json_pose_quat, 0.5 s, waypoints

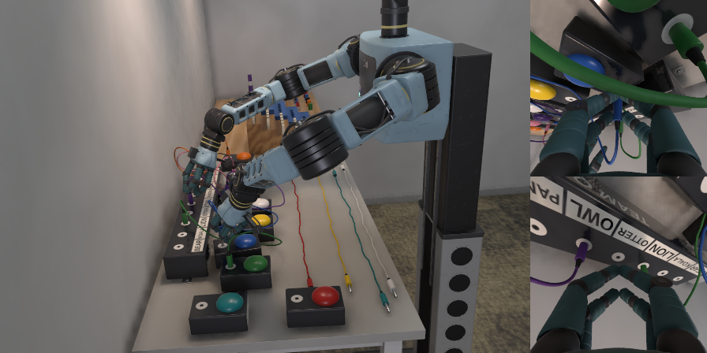R 615 -115 139, 44 27 -85, -51 86 1, 0, tips 19 -6 130, 19 7 131, -19 8 130, -19 -7 129. L 506 77 96, 39 -41 -83, 71 71 -1, 0, tips 19 7 130, 19 -6 130, -19 -14 131, -19 11 131. Base. Camera 355 1197 705, 3 -92 -38, -100 0 -8
{"right": {"position": [0.615, -0.115, 0.139], "rotation": [0.260, -0.251, 0.929, 0.077], "gripper": 0.000, "thumb": [0.019, -0.006, 0.130], "index": [0.019, 0.007, 0.131], "middle": [-0.019, 0.008, 0.130], "ring": [-0.019, -0.007, 0.129]}, "left": {"position": [0.506, 0.077, 0.096], "rotation": [0.271, 0.363, 0.884, -0.119], "gripper": 0.000, "thumb": [0.019, 0.007, 0.130], "index": [0.019, -0.006, 0.130], "middle": [-0.019, -0.014, 0.131], "ring": [-0.019, 0.011, 0.131]}, "base": [0.000, 0.000, 0.000]}

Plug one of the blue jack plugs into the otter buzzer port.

{"right": {"position": [0.614, -0.114, 0.139], "thumb": [0.019, -0.003, 0.130], "index": [0.019, 0.004, 0.129], "middle": [-0.019, 0.007, 0.129], "ring": [-0.019, -0.005, 0.129]}, "left": {"position": [0.506, 0.077, 0.090], "rotation": [0.267, 0.364, 0.885, -0.115], "gripper": 0.016, "thumb": [0.019, 0.018, 0.131], "index": [0.019, -0.017, 0.131], "middle": [-0.019, -0.017, 0.131], "ring": [-0.019, 0.018, 0.131]}}
